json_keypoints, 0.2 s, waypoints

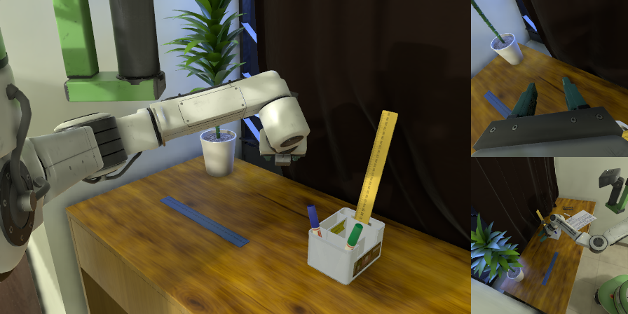R 640 641 183, 6 79 -61, 100 -7 1, 52. Camera 556 -260 579, -2 91 -41, 100 2 -2
{"arm": {"points": [632.8, 546.2, 256.1, 603.6, 643.6, 182.8, 675.4, 638.8, 183.2]}}

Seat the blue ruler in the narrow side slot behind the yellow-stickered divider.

{"arm": {"points": [610.0, 575.0, 242.4, 558.1, 655.1, 161.2, 628.8, 668.5, 161.2]}}
